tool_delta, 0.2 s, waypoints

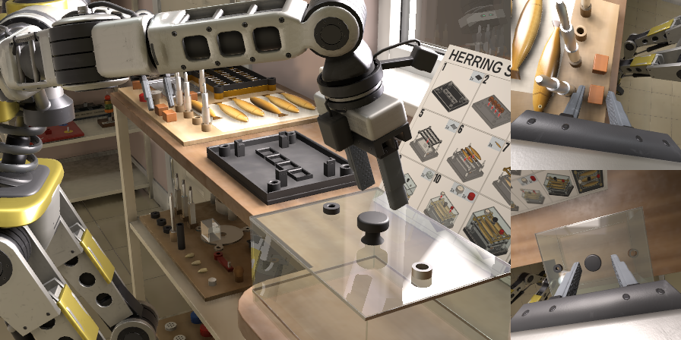R 134 336 783, 27 95 14, 44 0 -90, 55. L -247 502 1725, 21 85 -49, -92 -1 -40, 40. Base. Camera 539, -1 37 93, 100 3 0

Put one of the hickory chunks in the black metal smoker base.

R500500500 L500500500500500500460 B500500500
